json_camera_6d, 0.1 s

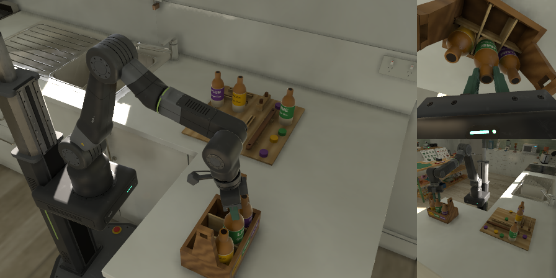R 71 196 1046, 18 74 65, -5 -65 76, 25. Camera 1924, 0 -76 -65
{"arm": {"position": [0.071, 0.196, 1.046], "rotation": [-0.983, 0.167, 0.081, -0.048, -0.649, 0.759], "gripper": 0.025}}

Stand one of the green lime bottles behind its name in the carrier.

{"arm": {"position": [0.070, 0.210, 1.058], "rotation": [-0.983, 0.165, 0.080, -0.048, -0.650, 0.758], "gripper": 0.000}}
